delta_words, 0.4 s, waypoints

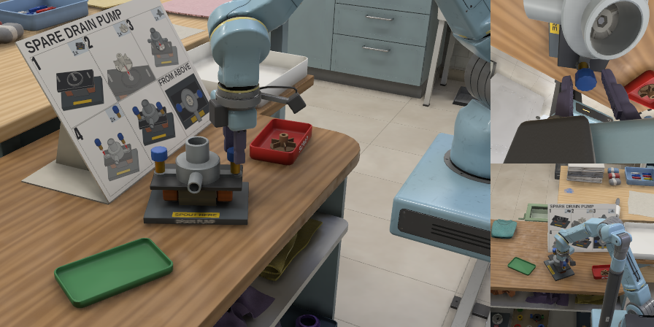R -9 440 887, 0 100 0, -36 0 93, 37. Camera 547, 0 46 89, 100 -1 0

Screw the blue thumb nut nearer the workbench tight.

R right 10 away 11 ccw 51 open 1
